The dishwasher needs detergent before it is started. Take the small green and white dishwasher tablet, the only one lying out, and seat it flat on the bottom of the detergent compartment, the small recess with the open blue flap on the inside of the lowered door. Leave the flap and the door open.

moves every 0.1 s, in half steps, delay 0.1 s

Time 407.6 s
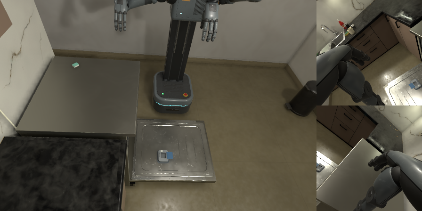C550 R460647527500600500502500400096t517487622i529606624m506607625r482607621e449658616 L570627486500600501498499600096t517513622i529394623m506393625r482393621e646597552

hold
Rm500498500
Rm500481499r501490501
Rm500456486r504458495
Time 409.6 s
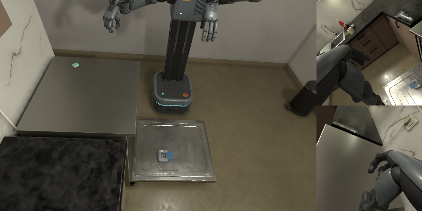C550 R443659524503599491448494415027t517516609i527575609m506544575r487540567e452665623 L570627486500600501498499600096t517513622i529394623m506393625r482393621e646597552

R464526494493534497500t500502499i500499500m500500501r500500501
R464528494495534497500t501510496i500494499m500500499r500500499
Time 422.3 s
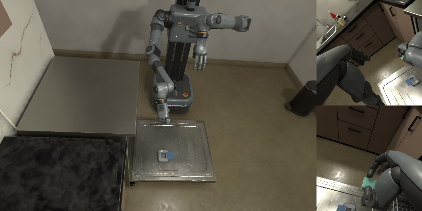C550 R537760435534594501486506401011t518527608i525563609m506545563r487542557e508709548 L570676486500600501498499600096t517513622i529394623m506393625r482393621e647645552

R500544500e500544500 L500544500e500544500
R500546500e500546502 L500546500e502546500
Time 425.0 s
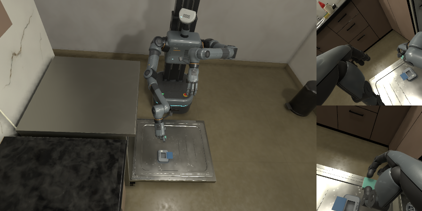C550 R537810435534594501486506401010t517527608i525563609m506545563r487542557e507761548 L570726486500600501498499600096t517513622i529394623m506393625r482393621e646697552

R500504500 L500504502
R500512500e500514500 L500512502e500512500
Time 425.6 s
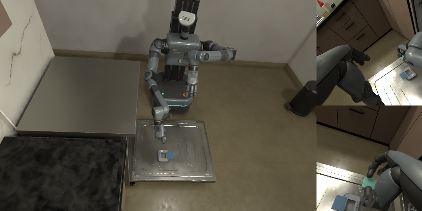C550 R537818436534594501486506401010t517527608i525563609m506545563r487542557e507768548 L570735486500600501498499600096t517513622i529394623m506393625r482393621e646704552

R500556500e504546501 L500554500e502548500
R500552500e502544502 L500552500e502546498
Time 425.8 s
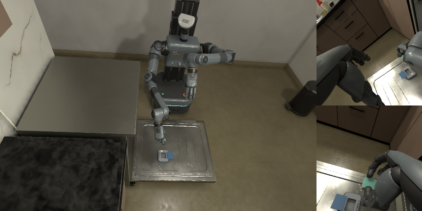C550 R537823435534594501486506401010t517527608i525563609m506545563r487542557e508773548 L570740486500600501498499600096t517513622i529394623m506393625r482393621e646709552

R500544500e500542500 L500544500e500542500
R500542500e500544500 L500544500e500544500
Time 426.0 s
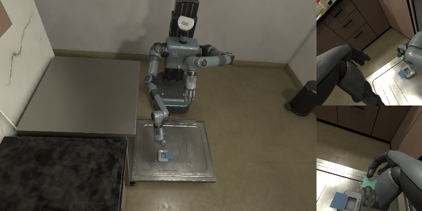C550 R537828435534594501486506401010t517527608i525563609m506545563r486542557e508778548 L570745486500600501498499600096t517513622i529394623m506393625r482393621e647714552

R500544500e500544500 L500544500e500544500
R500544500e500544500 L500544500e500544500
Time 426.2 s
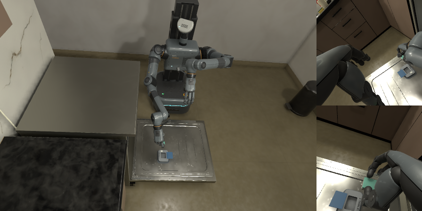C550 R537833435534594501486506401010t517527608i525563609m506545563r486542557e508782548 L570750486500600501498499600096t517513622i529394623m506393625r482393621e647719552

R500542500e500544500 L500542500e500544500
R500542500e500544500 L500542500e500544500
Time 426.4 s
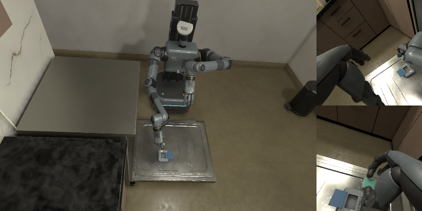C550 R537838435534594501486506401010t517527608i525563609m506545563r486542557e508787548 L570754486500600501498499600096t517513622i529394623m506393625r482393621e647724552

R500544500e500544500 L500544500e500544500
R500544500e500544500 L500544500e500544500
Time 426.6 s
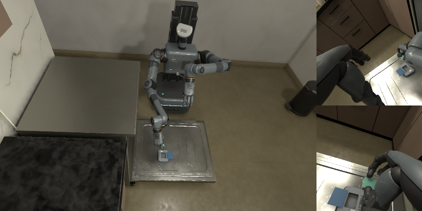C550 R537843435534594501486506401010t517527608i525563609m506545563r486542557e508792548 L570759486500600501498499600096t517513622i529394623m506393625r482393621e646728552

R500542500e498544500 L500542502e500544500
R500544500e500546502 L500544502e500544500
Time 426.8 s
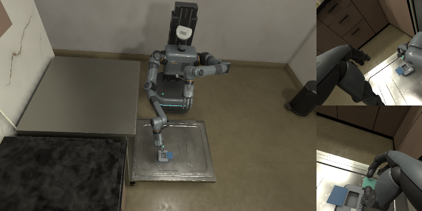C550 R537848435534594501486506401010t517527608i525563609m506545563r486542557e508797548 L570764486500600501498499600096t517513622i529394623m506393625r482393621e647733552

R500544500e500546502 L500546500e500546500
R500546502e500546502 L500546500e500546500
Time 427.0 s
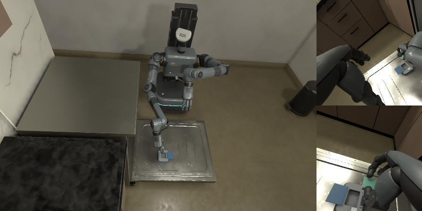C550 R537853435534594501486506401010t517527608i525563609m506545563r486542557e508802548 L570769486500600501498499600096t517513622i529394623m506393625r482393621e647738552

R500542500e498544500 L500542500e500544500
R500540500e500542500 L500540500e500542500
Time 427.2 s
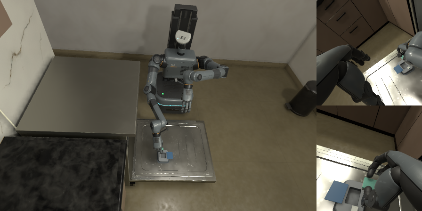C550 R537858436534594501486506401010t517527608i525563609m506545563r487542557e508807548 L570774486500600501498499600096t517513622i529394623m506393625r482393621e647743552

R500540500e500542500 L500542500e500542500
R500542500e500542500 L500542500e500542500
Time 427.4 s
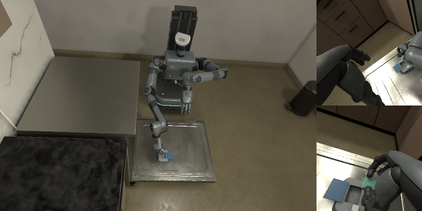C550 R537862436534594501486506401010t517527608i525563609m506545563r487542557e508812548 L570779486500600501498499600096t517513622i529394623m506393625r482393621e647748552

R500536500e496542501 L500536500e498540500
R500524500e494538501 L500524500e498534500
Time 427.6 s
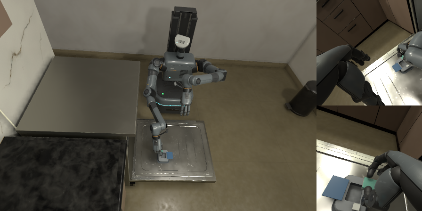C550 R537867435534594501486506401010t517527608i525563609m506545563r486542557e508816548 L570783486500600501498499600096t517513622i529394623m506393625r482393621e646752552

R500514500e498524500 L500514502e498522500
R500506500 L500506502
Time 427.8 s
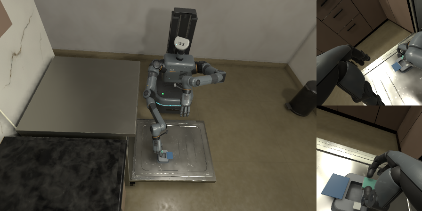C550 R537868435534594501486506401010t517527608i525563609m506545563r486542557e507819548 L570785486500600501498499600096t517513622i529394623m506393625r482393621e646755552

hold
hold
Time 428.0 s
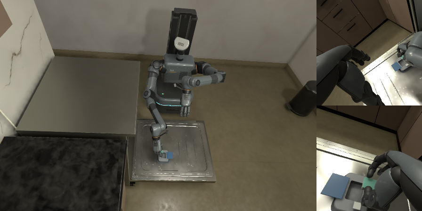C550 R537868435534594501486506401010t517527608i525563609m506545563r486542557e507819548 L570785486500600501498499600096t517513622i529394623m506393625r482393621e646755552

hold
hold
R514518499
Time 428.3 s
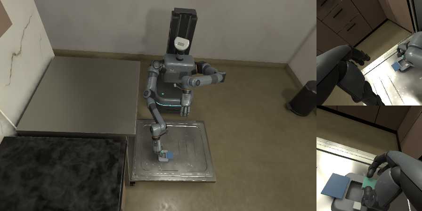C550 R537868436534594501486506401010t517527608i525563609m506545563r487542557e507819548 L570785486500600501498499600096t517513622i529394623m506393625r482393621e646755552

R527536500500502498500
R533542499
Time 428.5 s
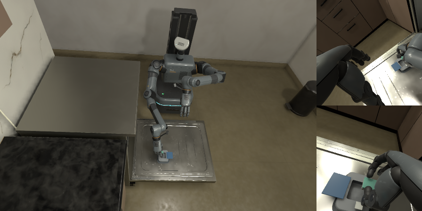C550 R540872436535594501485506401010t517527608i525563609m506545563r486542557e510820548 L570785486500600501498499600096t517513622i529394623m506393625r482393621e646755552

R526538498498502500500
R518530500
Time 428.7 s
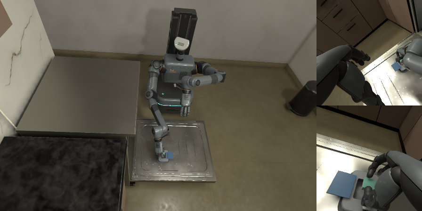C550 R543876435535594500485506401010t517527608i525563609m506545563r486542557e514820548 L570785486500600501498499600096t517513622i529394623m506393625r482393621e646755552

R508526500
R502522500
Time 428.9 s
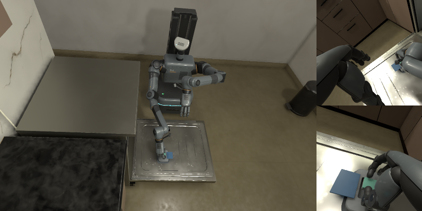C550 R544880435534594500484506401011t517527608i525563609m506545563r487542557e516820548 L570785486500600501498499600096t517513622i529394623m506393625r482393621e646755552

R502520500
R500520500
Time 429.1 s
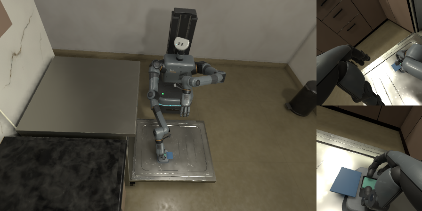C550 R545882436534594500484506401011t517527608i525563609m506545563r486542557e517820547 L570785486500600501498499600096t517513622i529394623m506393625r482393621e646755552

R502518500
R502512500
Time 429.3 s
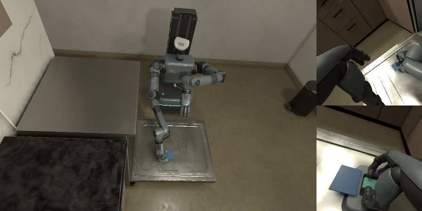C550 R545884436534594500484506401011t517527608i525563609m506545563r487542557e519819547 L570785486500600501498499600096t517513622i529394623m506393625r482393621e646755552

hold
hold
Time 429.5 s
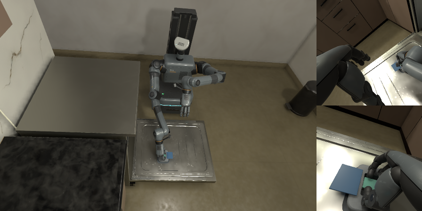C550 R545884435534594500485505401011t517527608i525563609m506545563r487542557e520819547 L570785486500600501498499600096t517513622i529394623m506393625r482393621e646755552

Rt501503498i500495497
Rt500501499i500498499
Rt500499500i500501500
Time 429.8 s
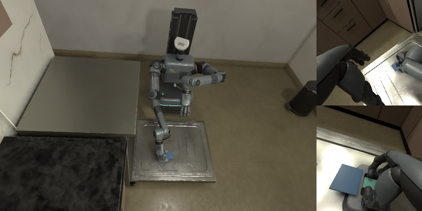C550 R545884435534594500484505401011t518527608i525563609m506545563r487542557e520819547 L570785486500600501498499600096t517513622i529394623m506393625r482393621e646755552

Rt500498500
Rt500497500i500503500
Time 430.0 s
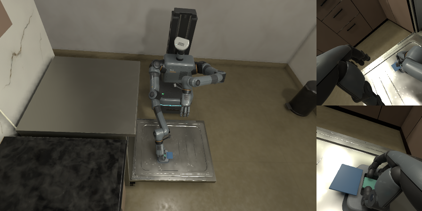C550 R545884435534594500484505401011t518526608i525563609m506545563r486542557e520819547 L570785486500600501498499600096t517513622i529394623m506393625r482393621e646755552

Rt500497500
Rt500494500i501508500m500500502r500499501
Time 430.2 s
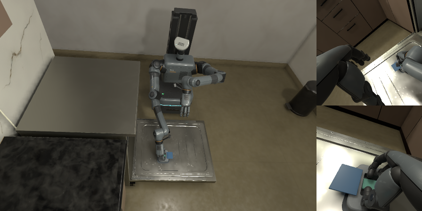C550 R545884435534594500484505401013t518525608i525564609m506545563r487542557e520819547 L570785486500600501498499600096t517513622i529394623m506393625r482393621e646755552

Rt499494501i501508501m500499506r500499505
Rt499494501i501509501m500498507r500498506
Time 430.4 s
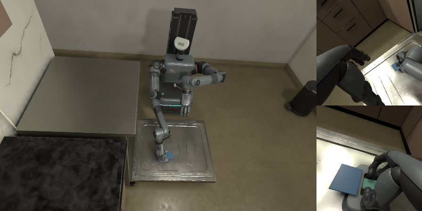C550 R545884436534594500484506401016t518523607i526565608m506545564r487542557e520819547 L570785486500600501498499600096t517513622i529394623m506393625r482393621e646755552

Rt499495501m500499507r500499506
R500498498i501509502m500500506r500499505
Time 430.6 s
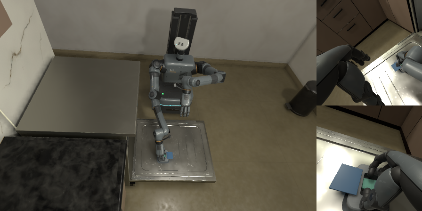C550 R545884436534594500484506401018t518521607i526567608m506543569r487540562e520819547 L570785486500600501498499600096t517513622i529394623m506393625r482393621e646755552

R498478500t499500500i500504501r500500504
R496450501t499499500
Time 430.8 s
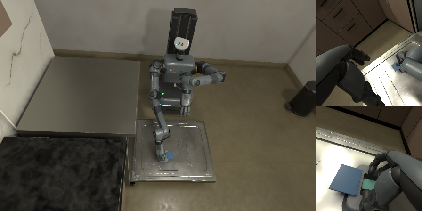C550 R545883435534594500484506401023t518519608i526573609m506543573r487540565e518820547 L570785486500600501498499600096t517513622i529394623m506393625r482393621e646755552

R488422501t500498501i500501501m500500501
R480406502t500494504i500505504
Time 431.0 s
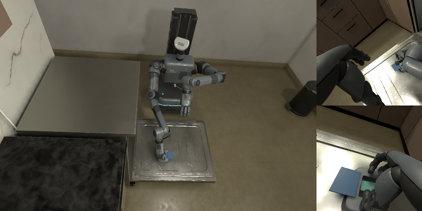C550 R544877435534594500484505401023t517519608i526574609m506544574r487540567e513820548 L570785486500600501498499600096t517513622i529394623m506393625r482393621e646755552

R472402502t500492505i500508505
R471408500t500493504i501507504e462474494
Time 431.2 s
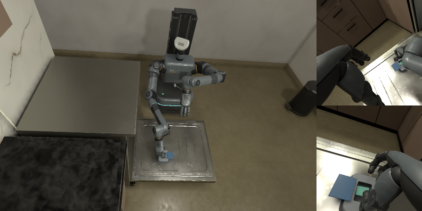C550 R541866435534594499484505401028t517516610i527577612m506543575r487540567e508820548 L570785486500600501498499600096t517513622i529394623m506393625r482393621e646755552

R478424501502500500500
R484444501
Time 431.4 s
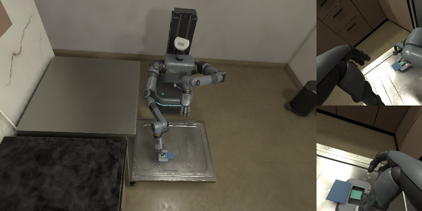C550 R538856435534594499484505401035t517511613i527582615m506543575r487540567e504816547 L570785486500600501498499600096t517513622i529394623m506393625r482393621e646755552

R492472500
hold
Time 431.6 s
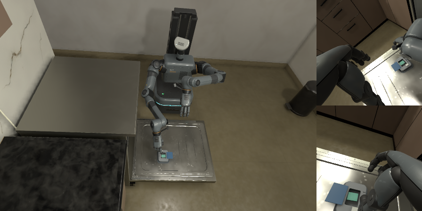C550 R537851435534594500484506401037t517510613i527582615m506543575r487540567e503815547 L570785486500600501498499600096t517513622i529394623m506393625r482393621e646755552

hold
hold
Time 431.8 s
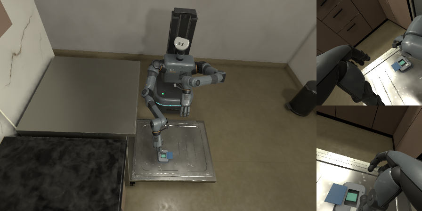C550 R537851435534594500484506401037t517510613i527582615m506543575r487540567e503815547 L570785486500600501498499600096t517513622i529394623m506393625r482393621e646755552

hold
hold
